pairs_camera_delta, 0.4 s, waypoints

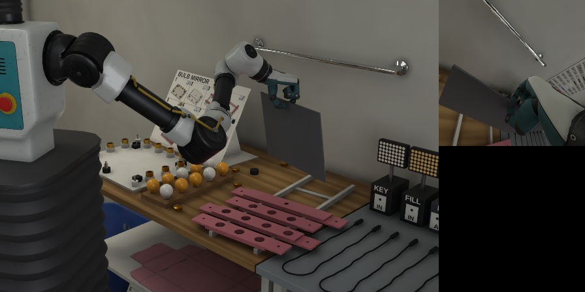R 207 -113 1763, 29 90 33, 87 -39 29, 0, tips 17 34 108, 20 48 107, 7 45 63, -10 43 56, -22 42 51. Base. Camera 779, -1 -94 -34

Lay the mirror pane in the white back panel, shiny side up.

position x=-4 y=-3 z=+0 rotation rx=+0.0 ry=+0.1 rz=-0.2 thumb thumb_x=+1 thumb_y=+17 thumb_z=-14 index index_x=+6 index_y=-22 index_z=-24 middle middle_x=+0 middle_y=+0 middle_z=+0 ring ring_x=+0 ring_y=+0 ring_z=+0 little little_x=+1 little_y=+0 little_z=+0 | base forward=-14 left=+41 turn_left=+9.6
